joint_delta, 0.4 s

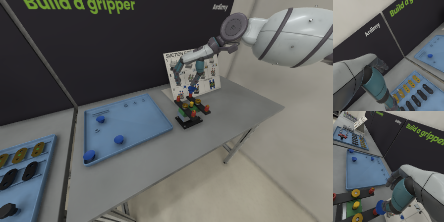R joints 141 67 -100 108 117 -53 -26, 700 -243 189, 7 11 -99, 47 87 13, 48, tips 22 24 153, 34 92 155, 9 92 154. L joints 45 81 36 116 88 -104 21, 506 547 357, 0 0 -100, -100 0 0, 119, tips 21 14 152, 30 -130 154, 6 -130 154. Torso joints 367. Base. Head -15 42. Camera 238 -21 443, 72 -19 -67, -26 -97 0

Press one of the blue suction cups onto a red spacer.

R484502500506491520497500t500500500i500499500 B500500500 E501500
